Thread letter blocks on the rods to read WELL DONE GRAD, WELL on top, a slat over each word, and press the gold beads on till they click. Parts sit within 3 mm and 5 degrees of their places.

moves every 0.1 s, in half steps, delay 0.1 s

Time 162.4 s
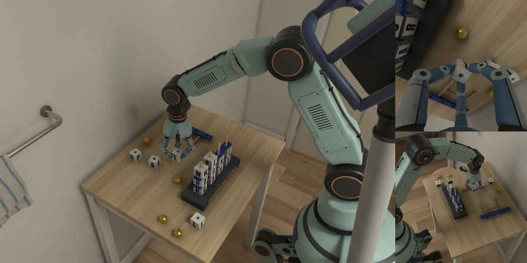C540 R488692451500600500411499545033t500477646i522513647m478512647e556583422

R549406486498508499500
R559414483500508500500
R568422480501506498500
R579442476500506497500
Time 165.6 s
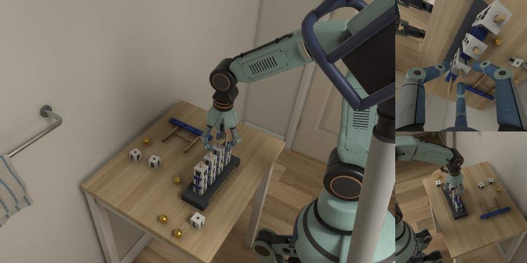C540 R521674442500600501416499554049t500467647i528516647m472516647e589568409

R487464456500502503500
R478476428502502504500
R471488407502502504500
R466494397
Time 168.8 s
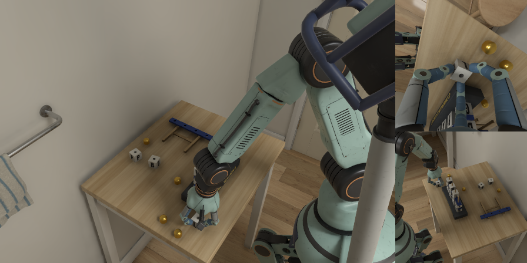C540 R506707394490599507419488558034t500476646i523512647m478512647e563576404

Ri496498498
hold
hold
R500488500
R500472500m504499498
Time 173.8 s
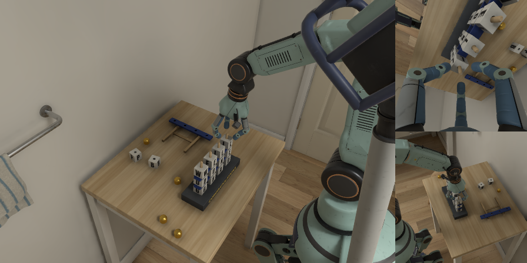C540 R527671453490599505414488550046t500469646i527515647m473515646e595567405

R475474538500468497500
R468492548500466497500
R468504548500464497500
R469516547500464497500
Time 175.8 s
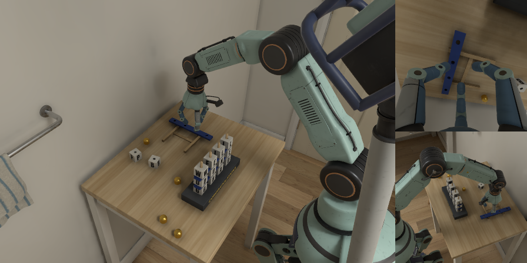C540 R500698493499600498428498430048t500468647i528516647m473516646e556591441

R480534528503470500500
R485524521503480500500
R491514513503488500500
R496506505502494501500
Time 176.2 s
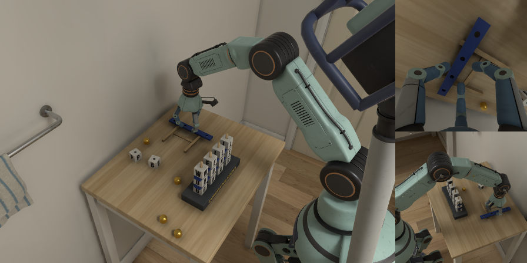C540 R496705498500600499443500418048t500468647i528516647m473516646e551599446

hold
hold
hold
R500510500
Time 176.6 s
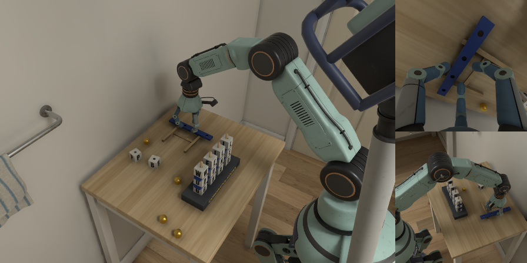C540 R496705499500600500445500417048t500468647i528516647m473516646e551599446

R499522502t500504500i496498500m503498500
R499524502t500504499i495498499m504498499
R500518500t500503500i497499500m503499500
R500510500t500504499i496498499m503498499
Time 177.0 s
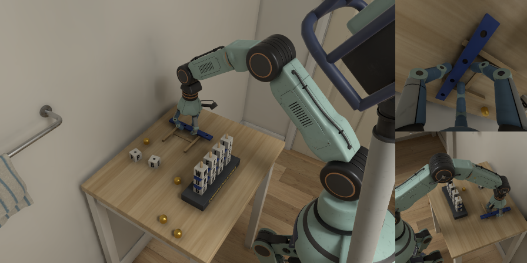C540 R496709499500600500444500417041t500471647i524514646m475514646e550601447

Rt500500501i501500500m499501500
R500500500t500499500i501500500m500500501
Rt500505500i497498501m504498501
Rm508495501
Ri496498500m504497500
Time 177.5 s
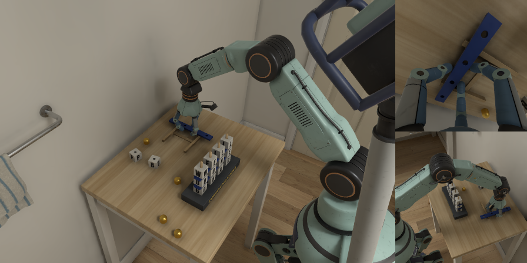C540 R496710499500600500444500417039t500473647i524514646m476514647e549601447

Rt500499500i500500499
Rt500505498i496497498m504497498
Rt500506498i495496498m505496497
hold
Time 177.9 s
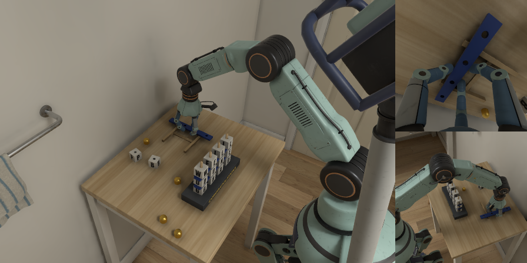C540 R496710499500600500444500417033t500475647i521513646m480512647e549601447

Rt500506498i497496499m503496498
Rm502496499
Ri499496499m501496499
hold
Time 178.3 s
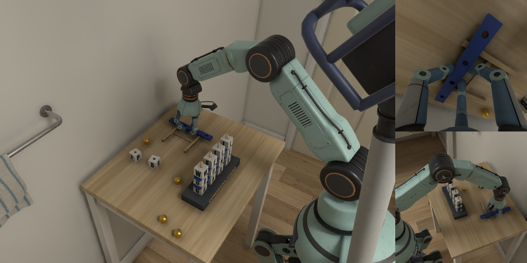C540 R496710499500600500444500417029t500476647i518512646m482512646e549601447

R500498500
R500488500500502500500
R500472500500504500500
R501450498500516500500
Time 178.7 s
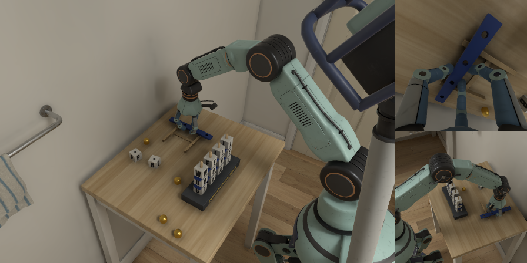C540 R496708499500600500443500417029t500476647i519512646m482512646e550601447

R502432497500528500500i500495499m500495499
R502424494500534500500
R503422490500538500500
R503424485498538499500
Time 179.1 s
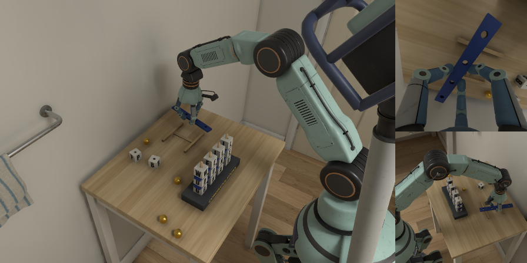C540 R496693498500600500428500431029t500475647i519511646m482511646e553595444

R507426480498536499500
R508428471500536500500
R511432464500538500500
R514442453498538499500
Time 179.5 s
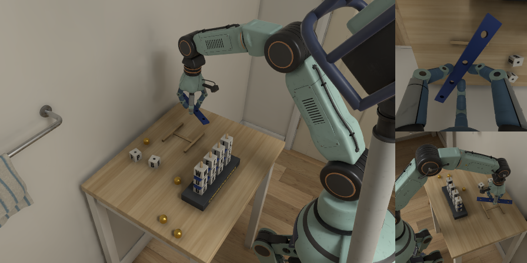C540 R498678493500600501411500454029t500475647i519511646m482511646e558588438

R518452444498538499500
R520466435500536500500
R522478429500536500500
R524488426497536500500
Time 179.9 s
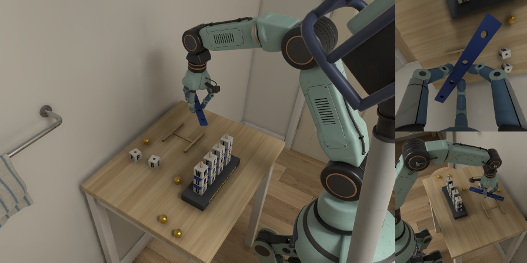C540 R501669482500600501403500477029t500475647i519511646m482511646e565580429

R524492426497538500500
R524496426498538499500
R522496425498538499500
R522496425500538500500
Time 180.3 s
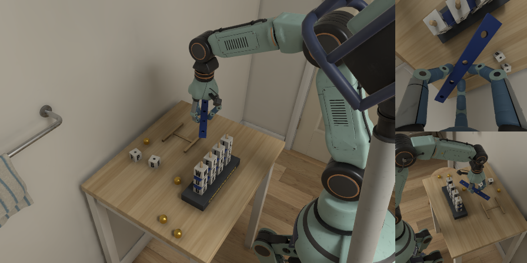C540 R507667464500600500400500509029t500475647i519511646m482511646e574574419

R524496426500538500500
R524496426498536499500
R523500428497536500500
R520504431497534500500
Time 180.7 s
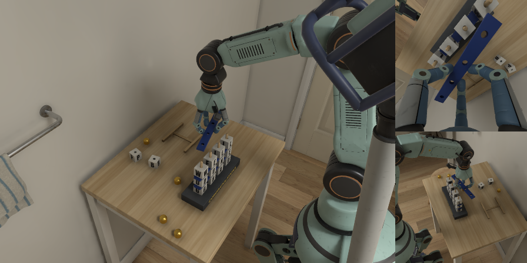C540 R512666448500600501407500536029t500475647i519511646m482511646e583570412

R518508441498530499500
R511510461498522499500
R506512482498512499500
hold
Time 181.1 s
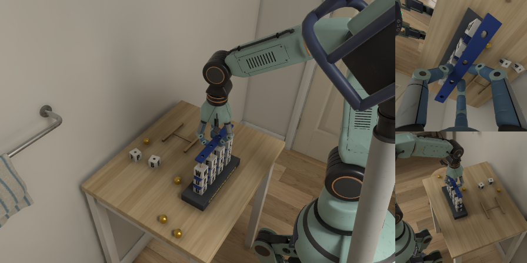C540 R516668438500600501415500552029t500475647i519511646m482511646e589568409

hold
R500500500
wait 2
R497508500497500498500
R496516499495500494500
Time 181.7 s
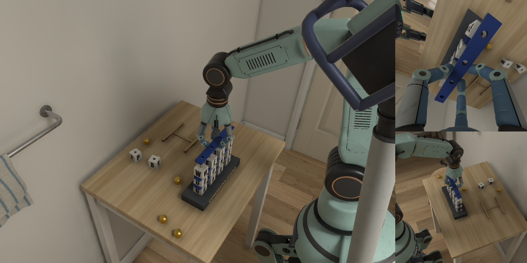C540 R516669437500600500416500554029t500475647i519511646m482511646e589568409

R497522500
R500524500
R501520498
R500518500t500505498i500497499m500497499
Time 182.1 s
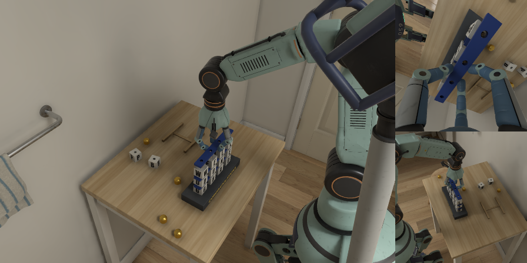C540 R516673437503600498416504554029t500475647i519511646m482511646e585569410

R500512500t500502500i500499500m500499500
R500506500t500499500i501501500m499501500
Rt500497500i503502500m497502500
Rt500497499i504502500m496502500
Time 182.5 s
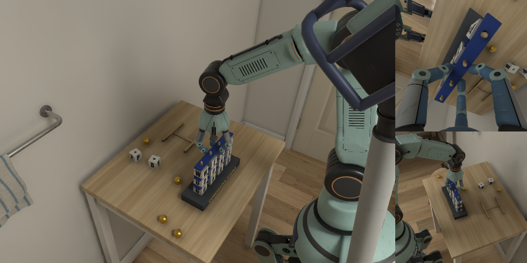C540 R516676437503600498416504554031t500474648i519512646m482512646e584569411

Rm497501500
Rm497501500
R500498500t500502499i500499500m499499500
R500488500t500505499i495497499m504497499
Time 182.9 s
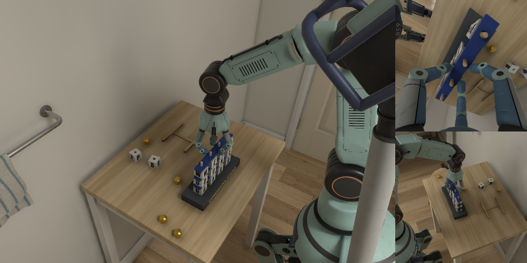C540 R516676437503600498416504554038t500471647i523514646m478513646e584569411

R499476502t500500501i501500500m499500500
R489464505t500502499i497498499m503498499
R477460511t500499500i502501501m498501501
R450468525m498501501
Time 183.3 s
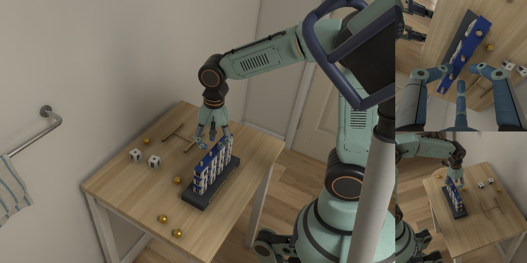C540 R514670438503600498416504554033t500474646i521512646m479512645e585569410

R424484536502500501500t500499501
R409502540
R406518538
R422548520500500503500
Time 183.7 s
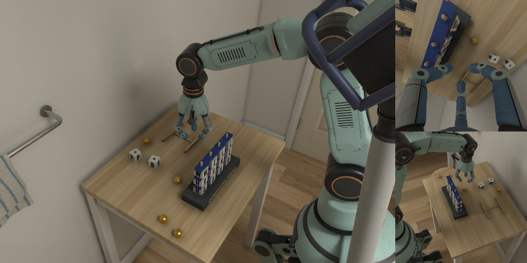C540 R497667445503600498416503554036t500473647i522513646m477513646e574573415

R442576498502500504500
R468592477
R487598463
R499598460502500504500
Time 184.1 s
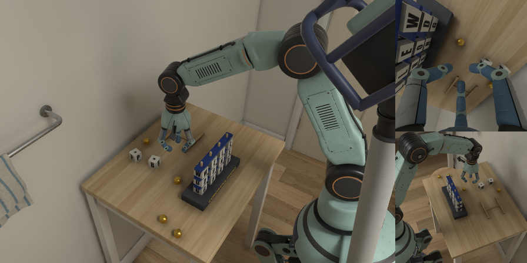C540 R487684444502600499416502554037t500473647i522513647m477513646e560580419

R504594461
R505578466
R503558472
R503538482
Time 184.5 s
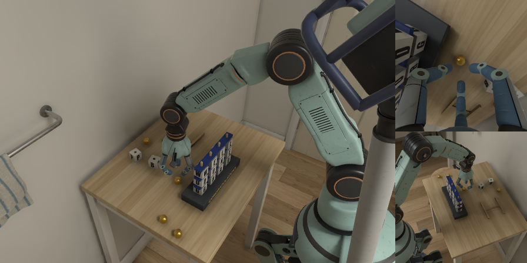C540 R487701437501600500416501554037t500473647i522513647m477513646e553584419

R501520491500500503500
hold
R500502500
hold
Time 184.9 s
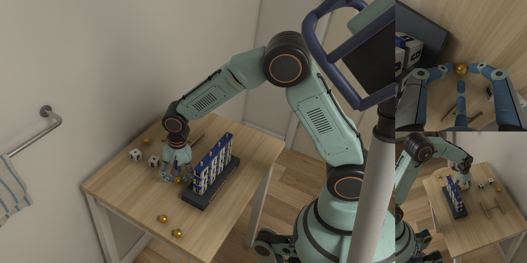C540 R488706434500600500416500554037t500473647i522513647m477513646e551586418

R500500500
R500502500
R500510500
R499520502t500505500i497498500m504498500
R499522502t500504499i496498499m504498499
R500518500t500504500i497498500m503498500
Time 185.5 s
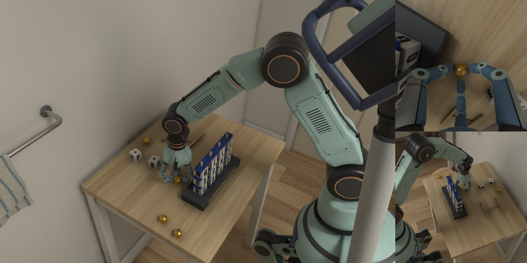C540 R488708434500600500416500554035t500474647i522513647m478513646e550587419

R500510500t500503499i496498499m503498499
R500504500t500499500i501500500m499500500
Rt500500501i500500501m500500501
Rt500504501i497498501m503499501
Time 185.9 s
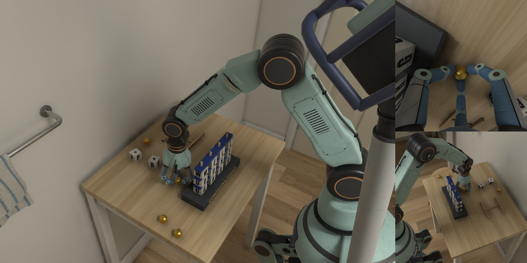C540 R488711434500600500416500554028t500478646i519511646m481511646e549588419

hold
Rt500506500i495497500m505497500
Rt500503499i497498499m503498499
Rt500505498i494496497m506496497
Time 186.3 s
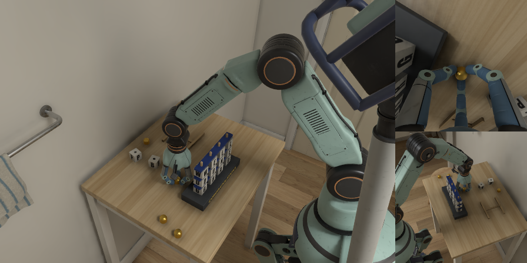C540 R488711434500600500416500554021t500482647i516509647m483510647e549588419

hold
Rt500504498
Ri495497497m505498497
hold
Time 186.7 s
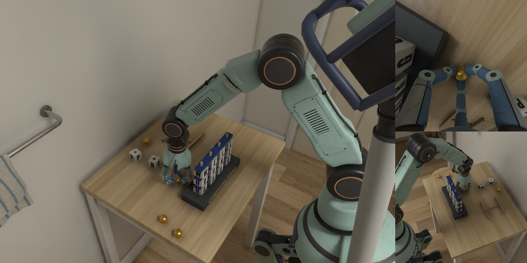C540 R488711434500600500416500554020t500482647i515509647m484509647e549588419

Rm505498498
hold
R500498500
R500488500
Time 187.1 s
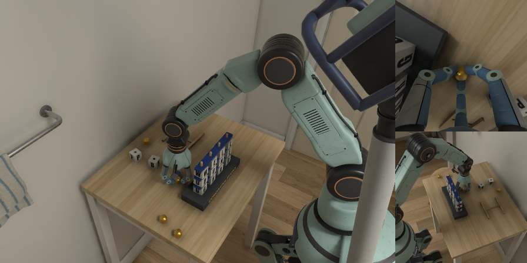C540 R488711434500600500416500554020t500483647i515509646m484509646e549588419

R500472500
R501446498
R505422496
R511404491
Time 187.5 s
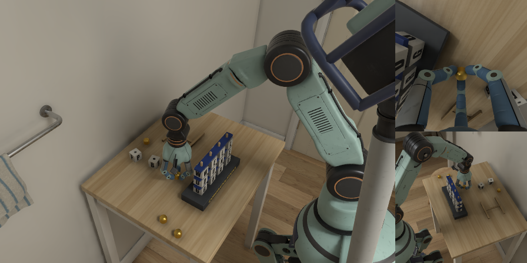C540 R488702434499600500416500554020t500483647i515509646m484509646e552585418

R519396487
R527396480
R533398475
R543408467
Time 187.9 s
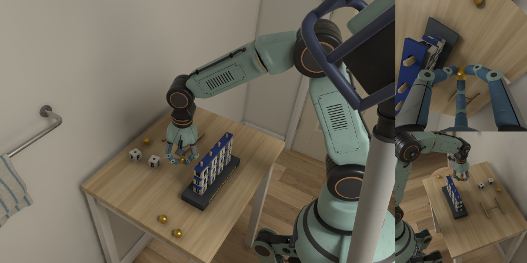C540 R492680431499600500416499554020t500483647i515509646m484509646e565576414

R554422460
R554454460
R546482464500500497500
R532498473
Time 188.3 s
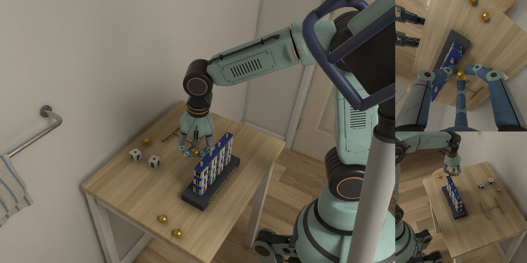C540 R502667424499600500416499554020t500483647i515509646m484509646e581570410

R518504486
R509504494
hold
hold
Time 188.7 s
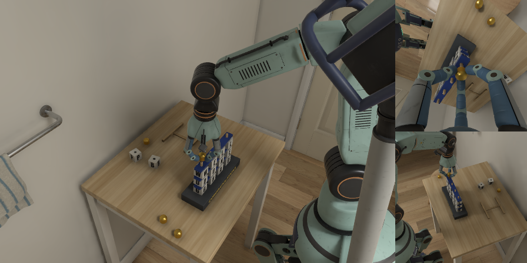C540 R507667420500600500416500554020t500483647i515509646m484509646e586569409

hold
R497502500
R497506500498500499500
R499510502
R499512502498500499500
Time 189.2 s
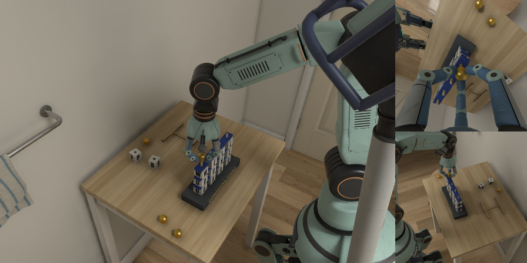C540 R507668420501600500416501554020t500483647i515509646m484509646e585569409

R500512500
R500512500
R500510500
R500510500
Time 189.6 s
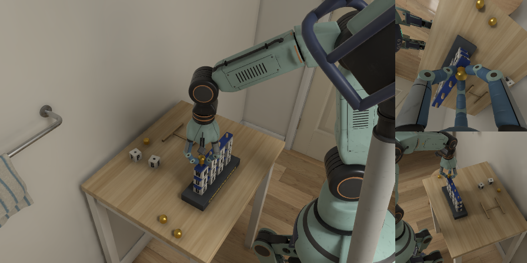C540 R507670420501600499416501554020t500483647i515509646m484509646e584569409

R500510500
R500508500
R500506500t500504498i496497499m506498498
R500506500i497498499m505498498
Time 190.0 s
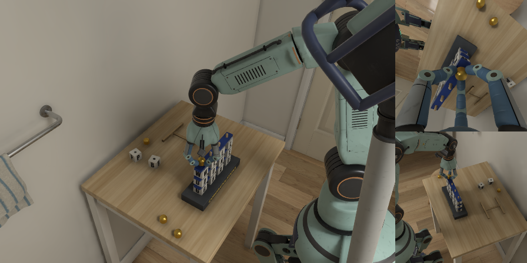C540 R507672420501600499416501554020t500483647i515509646m484509646e583569410

Rt500501499i499499499m502499499
Rt500499500i500500499m499500500
Rt500497500i502501499m497501500
Rt500495500i504502500m496502500
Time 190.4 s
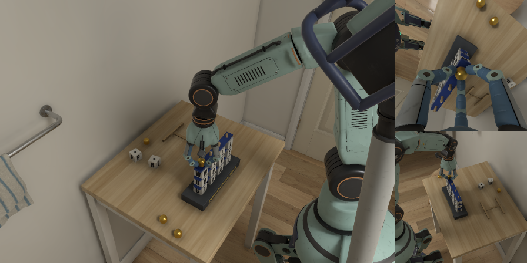C540 R507673420501600499416501554022t500481647i516509646m483510647e582570410

Rt500496500
Rt500497500m498501500
Ri501501500
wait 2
R500490500
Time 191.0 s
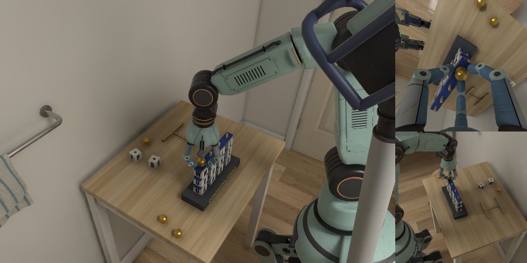C540 R507673420501600499416501554030t500477646i520511646m480511646e582570410

R500478500t500497500i503502500m497502500
R495462496
R487454488
R472470474
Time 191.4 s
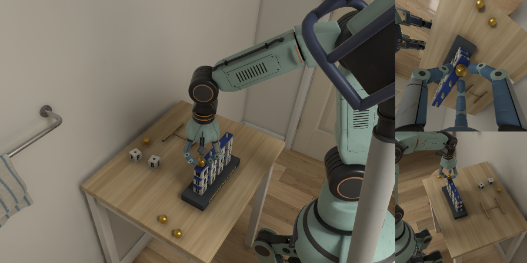C540 R506668420501600499416501554035t500475646i522513646m478513646e584569409

R457496464
R450532459
R449562458
R452580458
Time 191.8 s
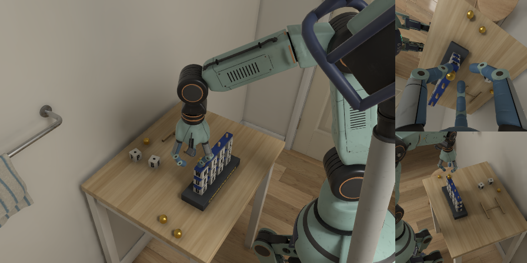C540 R498667413501600499416501554037t500474646i523513646m477513647e578571409

R455584463500500503500
R457586464
R459588465
R460586466
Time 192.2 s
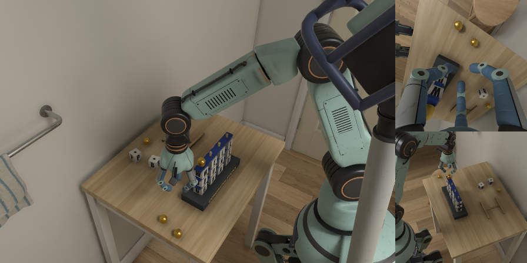C540 R488685404501600500416501554037t500474646i523513646m477513647e562577408

R463582469
R472564474
R480550480
R487530488
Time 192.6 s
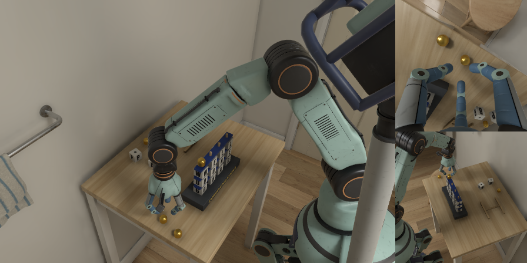C540 R481702397501600500416501554037t500474646i523513646m477513647e549586405

R492518494
hold
R500502500
hold
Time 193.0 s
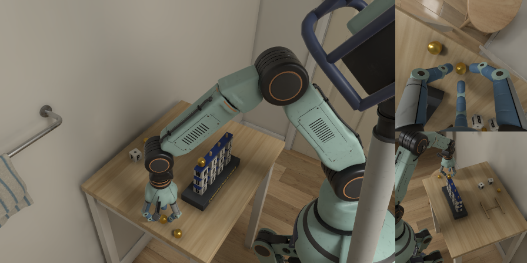C540 R479706396500600500416501554037t500474646i523513646m477513647e545588405

hold
R502510501
R502520501t500504500i496498500m504498500
R502522501t500503499i497498499m504498499
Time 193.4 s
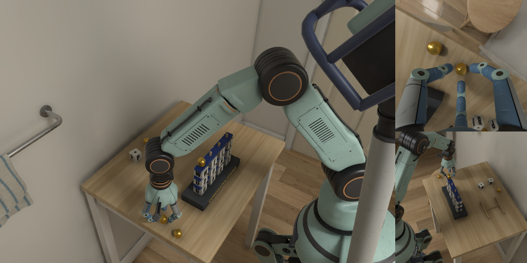C540 R479708396500600500416500554037t500474646i523513646m477513647e545589405

R500518500t500504500i497498500m503498500
R500510500502500501500t500503499i497498499m503498499
Rt500501501i499499501m501499501
Rt500502499i497498499m504498499
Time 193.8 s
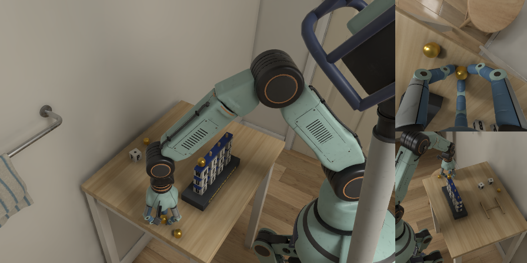C540 R479711396500600500416500554028t500478646i519511646m481511646e543590404

Rt500503501i498499501m503498501
Rt500504500i496498500m504498500
Rt500503501m503498501
Rt500501500i499500500m501499500
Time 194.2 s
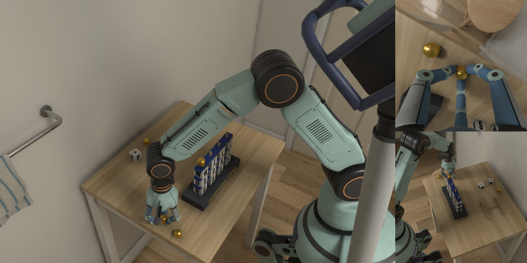C540 R479711396500600500416500554022t500481647i517510647m484509647e543590404

Rt500503498i496497498m505497497
Rt500504497i495497497m506497496
Rt500505498i494496497m507496497
Rm506497498
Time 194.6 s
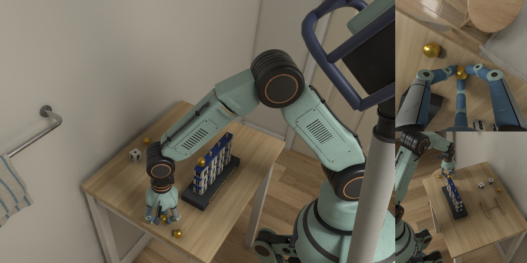C540 R479711396500600500416500554020t500482646i516509646m485508646e543590404

hold
hold
R500488500
R500472500
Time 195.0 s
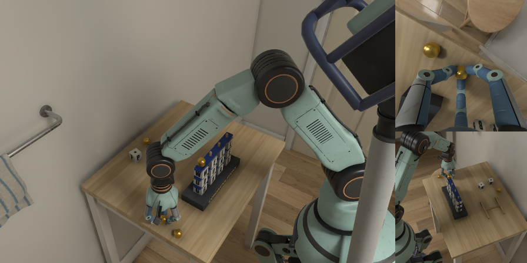C540 R479711396500600500416500554020t500482646i516509646m485509647e543590404

R502444501
R506422505
R513404512
R520398520
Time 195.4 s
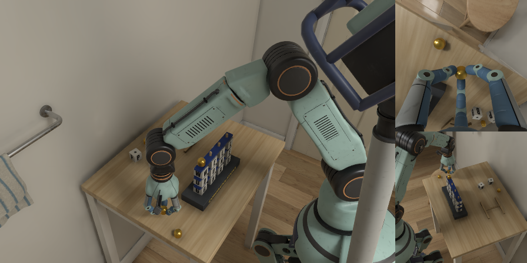C540 R479700396500600500416499554020t500482646i516509646m485509647e549585405

R531400529
R542406540
R551416552
R558424559
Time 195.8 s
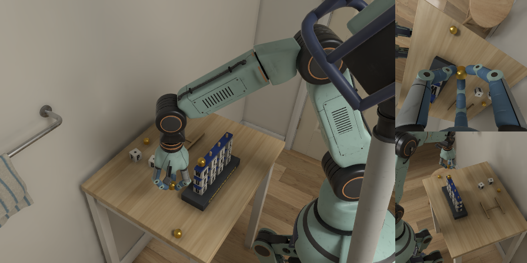C540 R487676404499600500416499554020t500482646i516509646m485509647e564576407

R563436563
R568446566
R573466573
R573488573
